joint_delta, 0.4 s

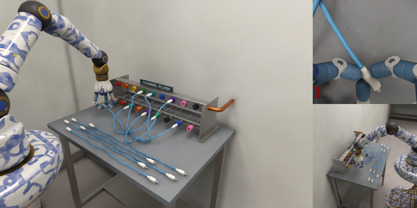R joints -34 48 -21 87 21 48 -103, 561 177 51, 1 0 -100, -30 95 -1, 11, tips 0 -12 131, 14 7 132, -12 4 131. Torso joints 551. Base. Camera -45 -648 511, 71 58 -41, 63 -78 0

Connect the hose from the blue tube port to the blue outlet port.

R418351413712487429596489t500504498i491495495m507499497 B500500500
